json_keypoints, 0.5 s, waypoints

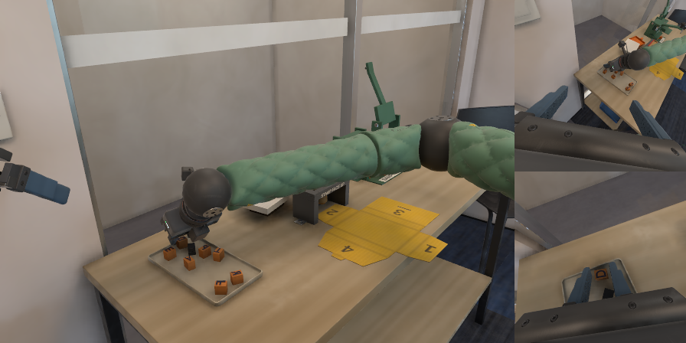R 846 109 34, 67 9 -74, 14 -99 0, 32. L 615 365 300, 59 -50 -63, -67 -74 -4, 110. Camera 99 313 478, 82 -44 -37, -49 -87 -4
{"right": {"points": [765.6, 98.2, 122.1, 842.4, 134.9, 33.6, 849.5, 83.0, 33.7]}, "left": {"points": [543.7, 424.9, 375.7, 570.9, 316.8, 296.9, 658.2, 413.0, 302.2]}}

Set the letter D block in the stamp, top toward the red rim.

{"right": {"points": [766.5, 97.8, 119.8, 845.5, 118.5, 31.3, 848.3, 98.4, 31.4]}, "left": {"points": [543.3, 424.8, 375.7, 570.6, 316.8, 296.9, 657.9, 413.0, 302.4]}}
